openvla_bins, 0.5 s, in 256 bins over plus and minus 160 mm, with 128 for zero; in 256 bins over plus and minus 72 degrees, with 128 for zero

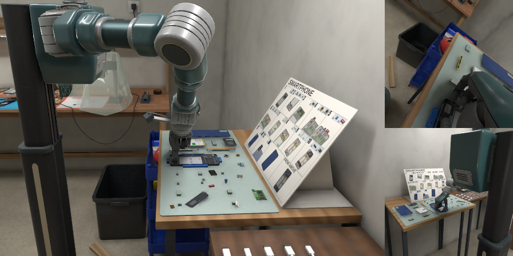R -62 102 1053, -8 94 33, -6 -34 94, 17, tips 16 24 107, 17 68 108, 6 45 65, -10 42 58, -22 41 53. Base. Camera 1306, 2 -94 -33

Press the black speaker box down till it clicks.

131 118 109 120 127 132 104 127 117 134 127 140 133 128 127 135 128 126 133 129 127 132 128 128 128
